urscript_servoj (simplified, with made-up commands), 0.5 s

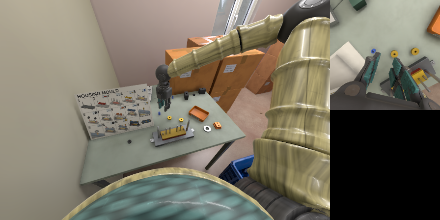R joints 128 35 46 118 111 61 -66, 641 -132 118, -1 0 -100, -76 -65 1, 35. Torso joints 575. Base. Head -13 46. Camera 129 -18 624, 68 -16 -72, -23 -97 0
servoj([2.2356, 0.6176, 0.8040, 2.0566, 1.9414, 1.0667, -1.1433])
rq_move(176)
set_torso([0.575])
set_base([0.000, 0.000, 0.0000])
set_head([-0.2280, 0.8028])

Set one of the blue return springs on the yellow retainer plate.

servoj([2.1226, 0.5611, 0.8152, 1.9483, 1.9011, 1.0303, -1.2866])
set_base([0.000, 0.000, -0.0001])
